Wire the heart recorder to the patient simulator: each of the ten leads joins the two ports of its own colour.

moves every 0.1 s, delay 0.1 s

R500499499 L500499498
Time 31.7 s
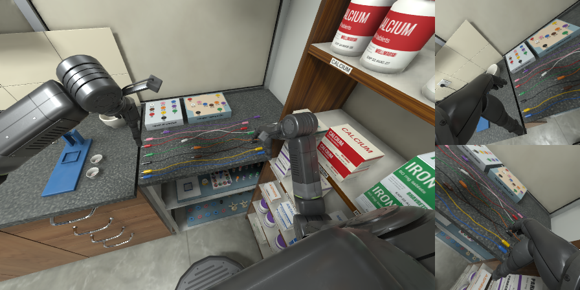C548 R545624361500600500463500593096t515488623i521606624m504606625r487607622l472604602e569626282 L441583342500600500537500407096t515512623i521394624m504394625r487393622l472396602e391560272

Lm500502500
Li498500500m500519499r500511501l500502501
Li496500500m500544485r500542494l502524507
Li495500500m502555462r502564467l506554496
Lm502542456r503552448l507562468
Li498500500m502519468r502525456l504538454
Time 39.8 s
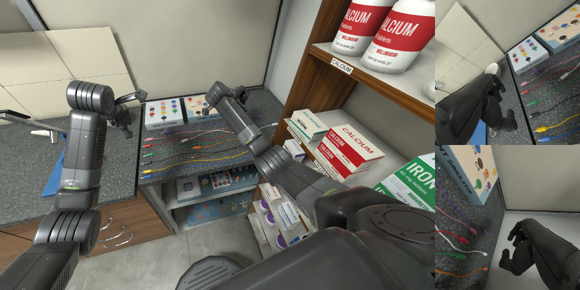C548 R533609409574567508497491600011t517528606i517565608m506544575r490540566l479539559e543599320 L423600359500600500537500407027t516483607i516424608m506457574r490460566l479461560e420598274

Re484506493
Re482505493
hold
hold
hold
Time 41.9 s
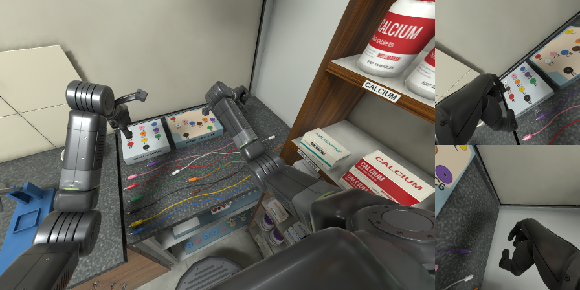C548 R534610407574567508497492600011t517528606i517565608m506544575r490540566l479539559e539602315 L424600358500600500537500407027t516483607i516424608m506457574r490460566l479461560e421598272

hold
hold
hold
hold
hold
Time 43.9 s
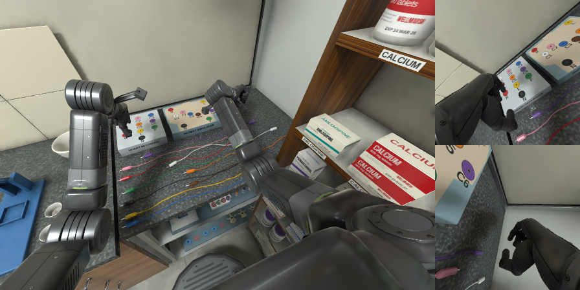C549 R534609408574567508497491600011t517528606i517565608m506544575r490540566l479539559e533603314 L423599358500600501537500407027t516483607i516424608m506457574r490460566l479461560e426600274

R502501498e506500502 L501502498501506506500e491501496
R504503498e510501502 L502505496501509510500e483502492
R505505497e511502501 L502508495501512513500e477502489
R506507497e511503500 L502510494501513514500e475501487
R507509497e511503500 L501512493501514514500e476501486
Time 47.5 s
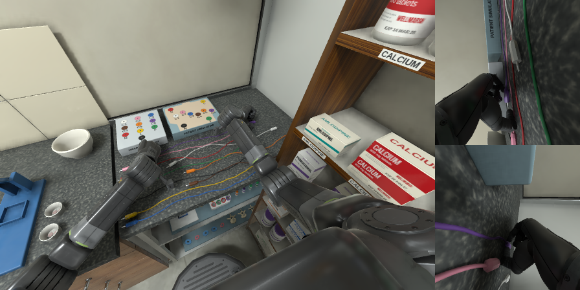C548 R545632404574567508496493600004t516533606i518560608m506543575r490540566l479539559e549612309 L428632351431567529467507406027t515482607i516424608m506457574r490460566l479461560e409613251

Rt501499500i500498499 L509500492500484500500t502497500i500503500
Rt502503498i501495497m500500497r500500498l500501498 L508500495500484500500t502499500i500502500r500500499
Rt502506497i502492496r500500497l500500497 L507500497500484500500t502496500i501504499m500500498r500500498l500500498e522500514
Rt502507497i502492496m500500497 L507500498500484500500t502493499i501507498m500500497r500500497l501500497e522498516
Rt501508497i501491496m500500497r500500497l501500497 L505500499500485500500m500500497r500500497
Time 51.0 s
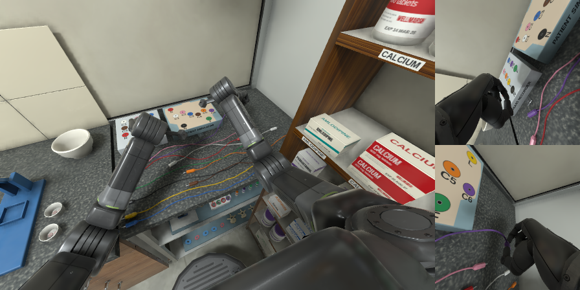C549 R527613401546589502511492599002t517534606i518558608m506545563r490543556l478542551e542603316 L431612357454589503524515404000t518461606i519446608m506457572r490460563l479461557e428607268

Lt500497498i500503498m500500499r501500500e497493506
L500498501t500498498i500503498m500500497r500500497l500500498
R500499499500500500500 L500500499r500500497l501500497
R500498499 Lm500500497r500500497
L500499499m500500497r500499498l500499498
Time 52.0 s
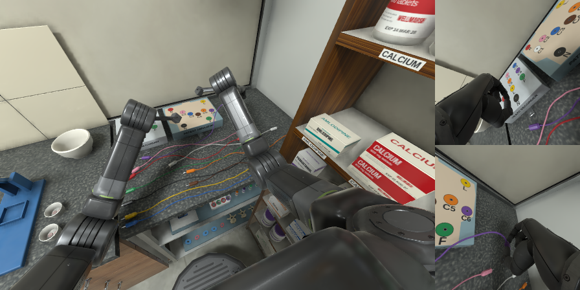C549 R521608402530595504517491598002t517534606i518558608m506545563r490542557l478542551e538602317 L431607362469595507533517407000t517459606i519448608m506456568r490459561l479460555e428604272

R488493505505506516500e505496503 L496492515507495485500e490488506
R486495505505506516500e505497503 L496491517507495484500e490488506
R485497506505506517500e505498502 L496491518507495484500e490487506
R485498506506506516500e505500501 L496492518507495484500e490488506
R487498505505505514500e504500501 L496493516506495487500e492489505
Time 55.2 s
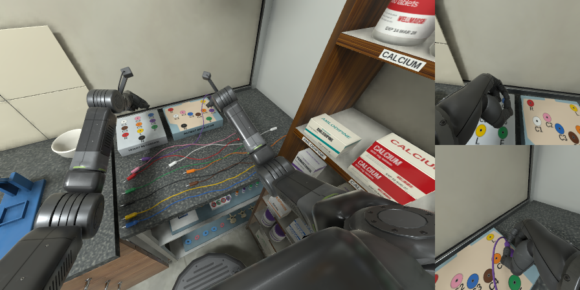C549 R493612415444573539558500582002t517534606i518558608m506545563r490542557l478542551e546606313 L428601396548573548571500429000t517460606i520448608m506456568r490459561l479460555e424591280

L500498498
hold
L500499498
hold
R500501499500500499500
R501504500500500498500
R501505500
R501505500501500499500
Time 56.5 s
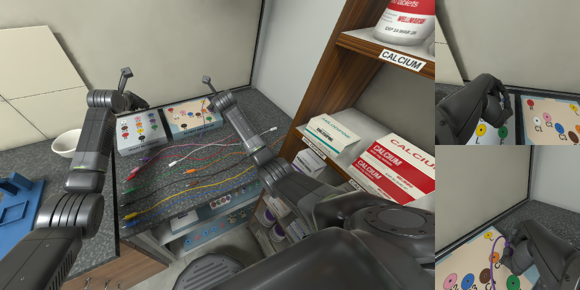C549 R494616416446574540558498582002t517534606i519558608m506545563r490542557l478542551e546607313 L428601396548573548571500429000t517460606i520448608m506456568r490459561l479460555e424591279

hold
hold
hold
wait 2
R499499499t499505498i502493496m500500501l501499501
Rt499506498i502492495
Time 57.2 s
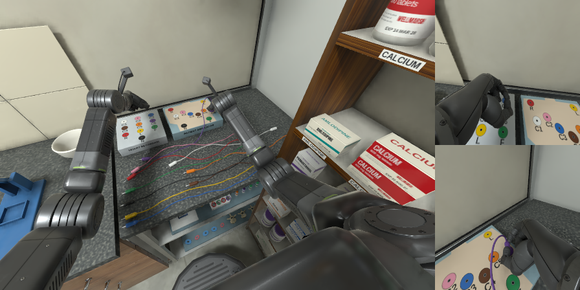C549 R494616416446574540558498582002t518534606i519558608m506545563r490542557l478542551e546607313 L428601396548573548571500429000t517460606i520448608m506456568r490459561l479460555e424591280

Rt499507497i501491494m500501500r500501499
R500500499i501491495l500501499
R500501499
R500503499
R500502499t501509496i501490494
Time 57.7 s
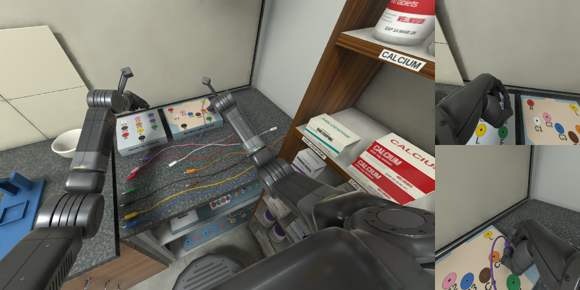C549 R493617416446574540558498582002t516534606i520557608m506545563r490543556l478542551e546607313 L428601396548573548571500429000t517460606i520448608m506456568r490459561l479460555e424591280

R500502499t501511495i501488493
Rt501513494i501487492
Rt502514492i503485490
Rt502516491i503484489
Rt502517491
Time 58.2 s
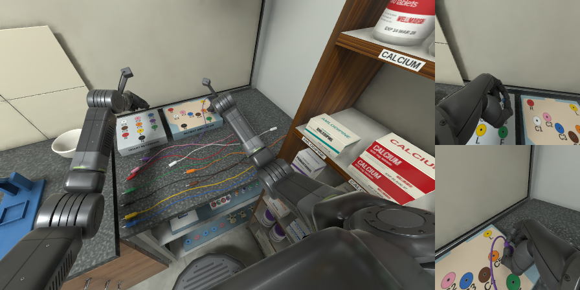C549 R493617416446574540558498582002t516534606i520557608m506545563r490543556l478542551e546608312 L428601396548573548571500429000t517460606i520448608m506456568r490459561l479460555e424591280

Ri503483489
Rt502517490
Rt503520488i504481486
R500501498t503524485i504478483
Rt504524484i505478482
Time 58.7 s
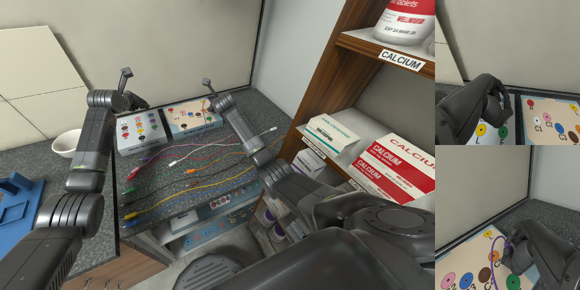C549 R493617416446574540558498582002t516534607i519557608m506545563r490543556l478542551e546608312 L428600396548573548571500429000t517460606i520448608m506456568r490459561l479460555e424591280

R501504499t504525483i505477481
R500506499i505477482
R500508498
R500509499
R500508499
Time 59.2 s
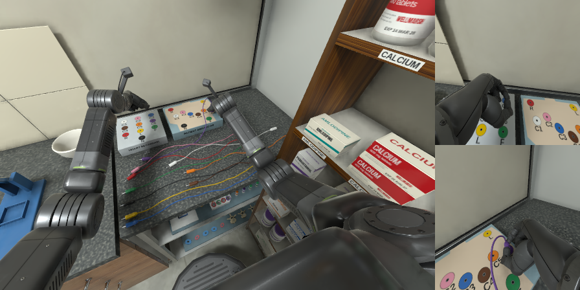C548 R494618416446574540558498582002t517534607i519557608m506545563r490543556l478542551e546608312 L428600396548573548571500429000t517460606i520448608m506456568r490459561l479460555e424591280

R500506498
hold
R499506498
hold
R499506499
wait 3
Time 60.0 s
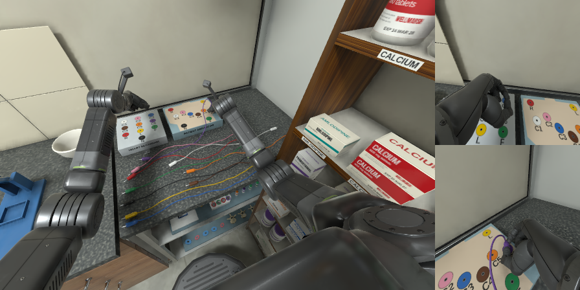C548 R494619417445573540558498582002t517534607i519557608m506545563r490543556l478542551e546608312 L428600396548573548571500429000t517460606i520448608m506456568r490459561l479460555e424591280

R499503499
R500499499500500500500t502520488i504481488
Rt500507497i501493497
Rt500499500i500501500
Rt500498500
Rt500498500i500503500
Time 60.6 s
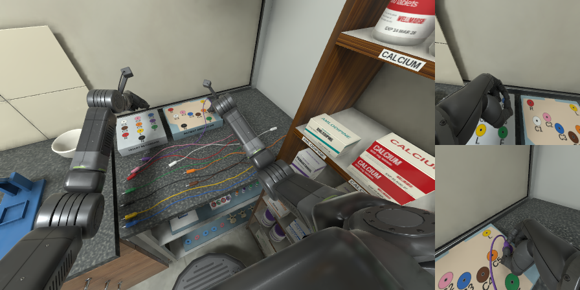C549 R494619416445573540558498582002t517534607i518557608m506545563r490543556l478542551e546608312 L428601396548573548571500429000t517460606i520448608m506456568r490459561l479460555e424591280

Rt500497500i500503500
Rt500494500i499507499m500499502r500499501l500499501
Rt500496500m500499505r500500503l501497503
Rt500499500i499504500m500500506r500499505l501498505
Rm500500506r500497505l500499503
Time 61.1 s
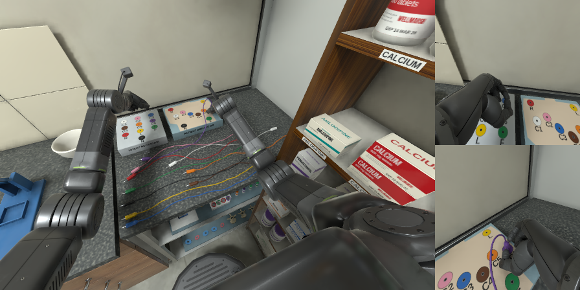C549 R494619416445573540558498582012t517527607i518564607m506544566r490543558l478540553e546608311 L428601396548573548571500429000t517460606i520448608m506456568r490459561l479460555e424591279

R500497498m500500505r500498506l500501504
R501493498501499500500m500499504l500499504 L499498497499501500500t500501500i499498500m500500501r500500501l500500501
R502488497502499499500t500499500i500502500m500500502l501499504 L498498496497501501500t500508501i499491500m500500504r500500502l500500502
R503487496502499499500m500500502r500500502 L497498496496501502500t500512501i498487500m500500502r500501505l500502503
R503488496501499499500m500500501 L497499496496501502500t500511502i498488500m500500502l500501503
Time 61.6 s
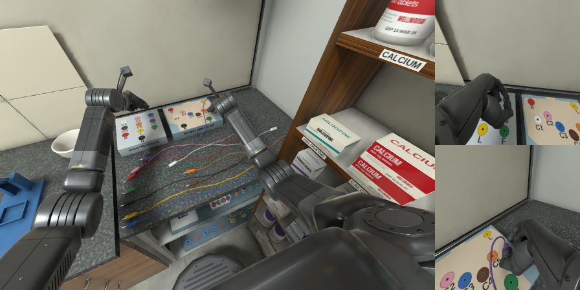C549 R494616415446573541557496582012t517528607i517566608m506544573r490541565l479539559e547608311 L427600395548575546570499429000t517464606i519443608m506456571r490459562l479460557e423590280

R502492497501499499500m500499501 L498498497497501501500t500506500m500500502r500500502l500500502
Lr500500501
Li500501500m500500503
Li500501500
L500499498
Re495501499
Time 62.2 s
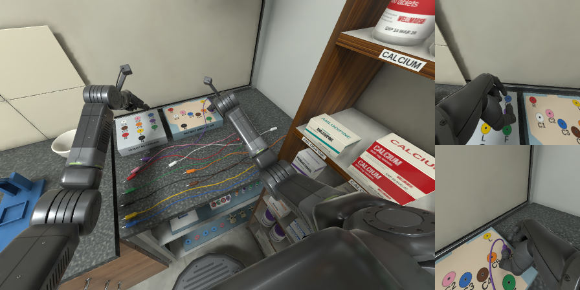C549 R495614415446573541556495583013t517527607i517567608m506543574r490540566l479539559e548608311 L427600394547577543569497428011t517472606i517434608m506457574r490460566l478461559e423589281

Re487503496
Re484504494
hold
R500499499
hold
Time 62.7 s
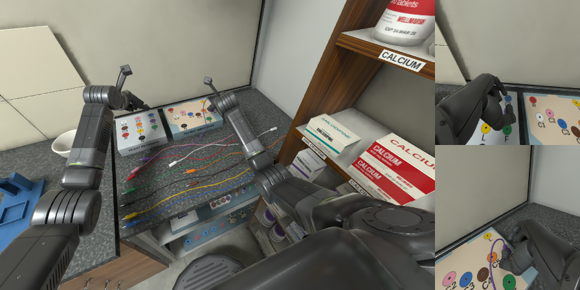C549 R495614415446573541556495583013t517527607i517567608m506543574r490540566l479539559e544610310 L427601394547577543569497428011t517472606i517434608m506456574r490460566l478461559e423589280

hold
R503498496502498499500 L499500492498501501500
R506497493505496498500 L499501485495502502500
R508497491510495498500 L498502481492505502500
R507496491514494498500 L499502481489508502500
R506498492516493499500 L497503482488510502500
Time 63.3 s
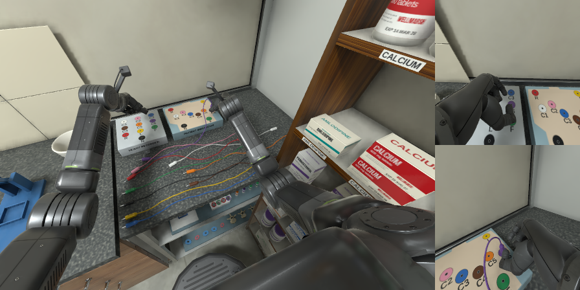C549 R498613413445570545551485585013t517527607i517567608m506543574r490540566l479539559e548613307 L426602389547581534566493425011t517472606i517434608m506456574r490460566l478461559e421590279

R505498493516493499500 L497505483488510502500
R505498493516494500500 L497507483489511502500
R504498492516495500500 L497507483490512502500
R503498493513497500500 L496505485493510501500
R502498495509498499500 L497504489495507501500
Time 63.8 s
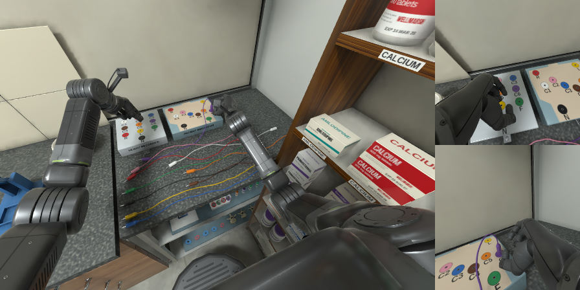C549 R500612410441557557542461582013t517527607i517567608m506543574r490540566l479539559e556619298 L425606379548587508551479417011t517472606i517434608m506456574r490460566l478461559e417586280

R501498497505499500500 L499501494
hold
R500499499
hold
hold
Re493502498
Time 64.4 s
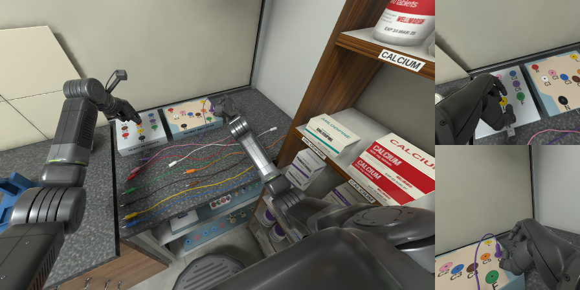C549 R500612409440554560541456580013t517527607i517567608m506543574r490540566l479539559e557621296 L424607377548588503548477415011t517472606i517434608m506456574r490460566l478461559e416585280

Re484505495
Re479506493
Re483504494
hold
hold
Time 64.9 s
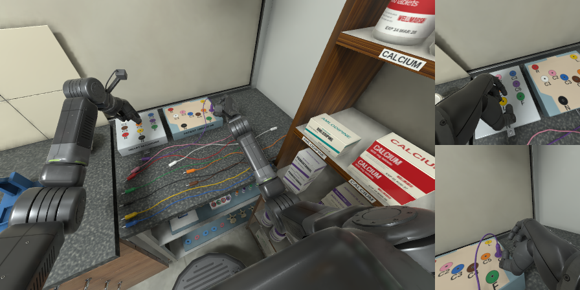C549 R500612409440554560541456580013t517527607i517567608m506543574r490540566l479539559e551622293 L425606377548588503548477415011t517472606i517434608m506456574r490460566l478461559e417585280

hold
R505498497502500498500 L499500494497500501500
R510498495505501497500e511503495 L497500490494499501500
R516497494509502495500e513505491 L496500487489498501500
R519497494512503495500e506507486 L495501485486497501500
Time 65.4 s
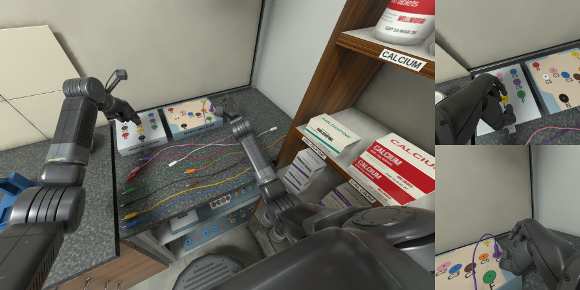C549 R502612409442553562540453578013t517527607i517567608m506543574r490540566l479539559e553623292 L424607376547588500549474416011t517472606i517434608m506456574r490460566l478461559e416584280

R520496495514505494500e494508482 L494502484484498500500
R518496495514506494500 L492503482483500500500
R516496496513507493500 L489504479485504502500
R515496496511507492500 L487505476489507504500
R511496496508506494500 L488504478493508504500
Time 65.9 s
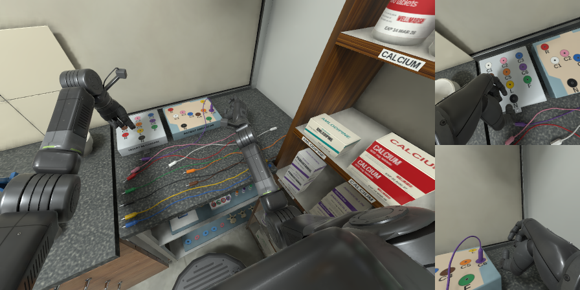C549 R512610407453543577540432562013t517527607i517567608m506543574r490540566l479539559e549627283 L420608367545586477550454426011t517472606i517434608m506456574r490460566l478461559e416577284

R508496497505504496500 L493503483496507503500
R504498498502502498500 L497501490
R502499499501501499500
hold
hold
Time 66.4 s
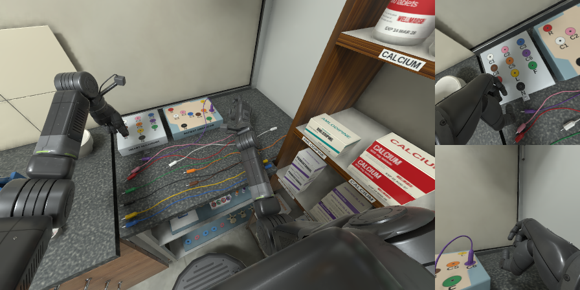C548 R516609407461540583538425554013t517527607i517567608m506543574r490540566l479539559e543628280 L417610360539586467545451426011t517472606i517434608m506456574r490460566l478461559e413579282

hold
hold
R501498497499502497500 L499499496502502502500
R503498494498505494500 L498500493504505505500e490509491
R504498493497508492500 L497501490507508508500
R503496493496511490500e484499496 L496500489509511509500
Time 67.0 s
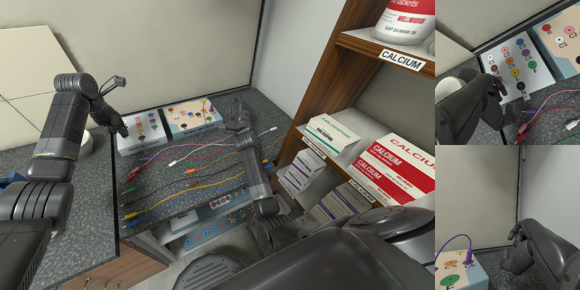C549 R517609406466542584537424554013t517527607i517567608m506543574r490540566l479539559e542628279 L416610359536588468544454423011t517472606i517434608m506456574r490460566l478461559e412581280

R502494494495513490500e485498499 L495500489511512510500
R502493494494514490500e488497502 L494500490511512510500
R503493495493514490500e493497506 L495501490511512510500
R504492495492513490500e497496510 L496501491512511510500
R504492495491512490500e500496514 L496502491512511510500
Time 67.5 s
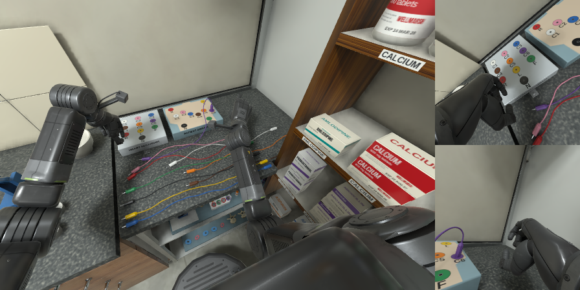C548 R520608403493554584535423553013t517527607i517567608m506543574r490540566l479539559e536627279 L413611355514597480533477409011t517472606i517434608m506456574r490460566l478461559e405590270

R504492495490511490500e502494516 L496501490512510510500
R504491496489510490500e503493519 L496502490512510511500
R504492496487509490500e504491521 L496502490513510511500
R503494495486506490500e505491522 L496503490513509511500
R503495495485504491500e506490522 L497502490513508511500
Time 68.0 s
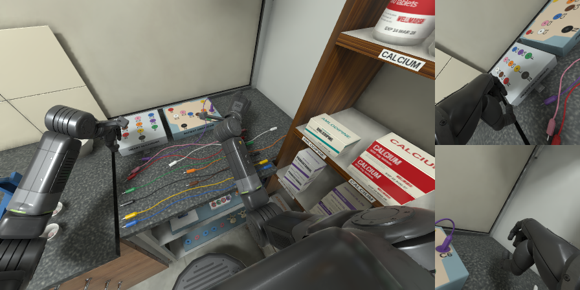C548 R523605401519568571533427560013t517527607i517567608m506543574r490540566l479539559e537624287 L410613351493600502517503402011t517472606i517434608m506456574r490460566l478461559e398598257

R504496496485503491500e508489523 L498503490514507511500
R504497497484502491500e509488524 L498504490514506512500
R504498497484500491500e510488523 L498505490514505512500
R503499497484499492500e511487522 L499505491515504512500
R503501497484498492500e512487521 L500505491515502512500
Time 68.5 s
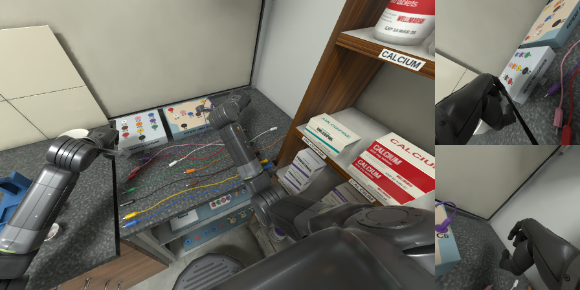C548 R525604398534580550525441577013t517527607i517567608m506543574r490540566l479539559e542619299 L408615347475593527502529404011t517472606i517434608m506456574r490460566l478461559e393605242

R503503497485497492500e512487519 L502505490515500512500
R504504497485495492500 L504506491515498511500
R504504497485494493500 L505507491514496511500
R503505497486493493500 L506507492513493511500
R502506497487493493500 L508507493512492510500
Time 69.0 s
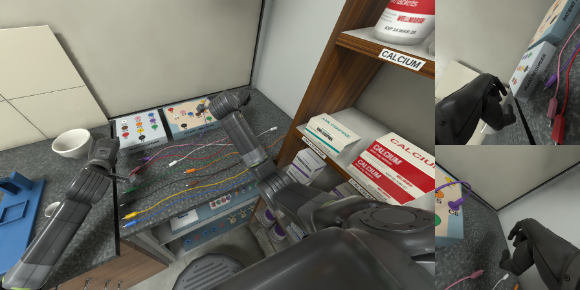C548 R526606396543585530512462592013t517527607i517567608m506543574r490540566l479539559e546613307 L408617344457576549495552415011t517472606i517434608m506456574r490460566l478461559e397614229

R502505497490494495500 L507505495509492508500
R501503498493495497500 L506503496506494506500
R501501498
R500499499499499499500 L501500499501499501500
R500499499
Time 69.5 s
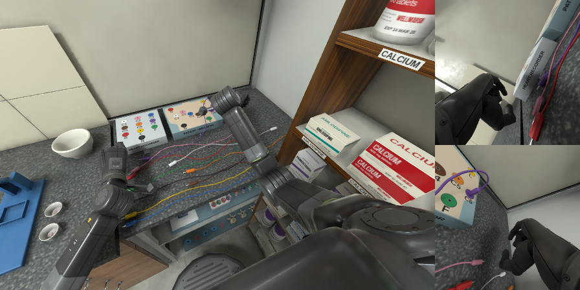C548 R527608395548585521500476597013t517527607i517567608m506543574r490540566l479539559e547612309 L410620342443562553496563422011t517472606i517434608m506456574r490460566l478461559e408622225

R500499499
hold
hold
R495500496497499498500 L509499497501498503500
R488502492494496495500 L516500496501496505500
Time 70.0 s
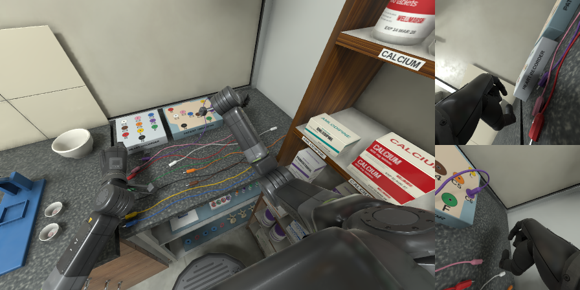C548 R527608395548585521500477597013t517527607i517567608m506543574r490540566l479539559e547612309 L410619342442562553496563423011t517472606i517434608m506456574r490460566l478461559e408622225

R480503488490493492500 L518503493501492507500
R477504487488491490500 L511503490500487507500
R476503487487489490500 L504503488499484505500
R479504487488487492500 L497503489497483502500e521505509
R483503488489485493500 L495503490495484499500e518503513
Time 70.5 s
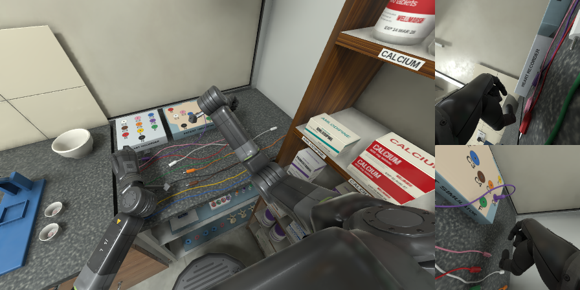C548 R517611389559580513483497599013t517527607i517567608m506543574r490540566l479539559e541609310 L415621337427555540505563423011t517472606i517434608m506456574r490460566l478461559e420627227

R487504490490485494500 L496502493494485498500e513500518
R491503493492487496500 L499501496494488498500e507498518
R494502495495490498500 L500499498495492498500e503496515
L501500499497496499500
R500500498499498500500
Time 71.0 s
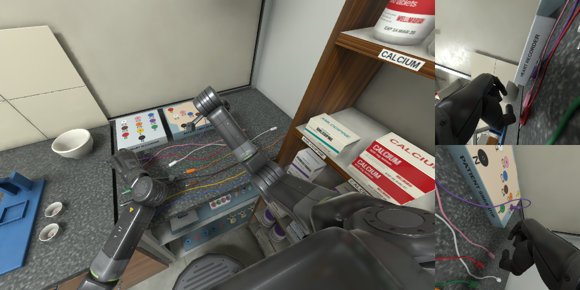C548 R512613386562577515462512592013t517527607i517567608m506543574r490540566l479539559e541609311 L413622334423561519524555420011t517472606i517434608m506456574r490460566l478461559e426627234

hold
hold
R501501498500497500500 L501500499498498499500e500498506
R501504498500493499500 L503503500496495498500e501497513
R500507497499489499500 L504506501493491497500e504494521
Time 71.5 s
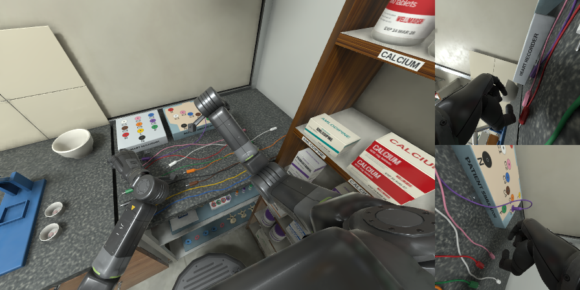C548 R512614386561577517458513590013t517527607i517567608m506543574r490540566l479539559e542609311 L414623334423561516526553419011t517472606i517434608m506456574r490460566l478461559e426627236

R499508496498486499500 L502508501491489496500e510494523
R500510495499484499500 L498508500489489496500
R501511496500483499500 L495508498488490495500
R501509497500487500500 L494506496490492496500
R501506498501491500500 L494505496493494497500
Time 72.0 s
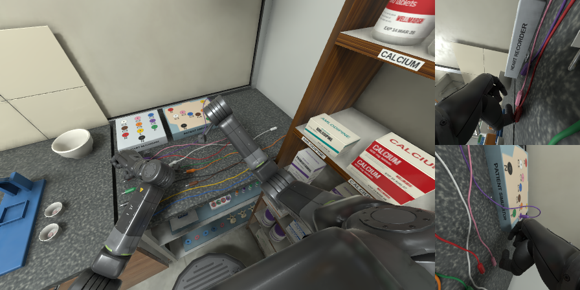C548 R511619385557576532437515576013t517527607i517567608m506543574r490540566l479539559e549613307 L413627333427567491544536418011t516471606i517434608m506456574r490460566l478461559e431624246

R500502498501495500500
Lt503501500
hold
hold
Lt504501501
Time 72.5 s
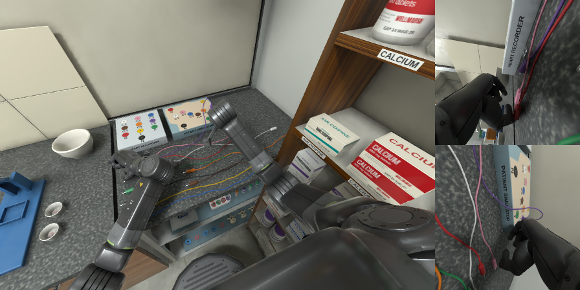C548 R512620385555576535433515572013t517527607i517567608m506543574r490540566l479539559e552615305 L413628333428568485548532418011t516471606i517434608m506456574r490460566l478461559e432623249

hold
R499499500 Lt504501501
Lt504501501
R499499500
hold
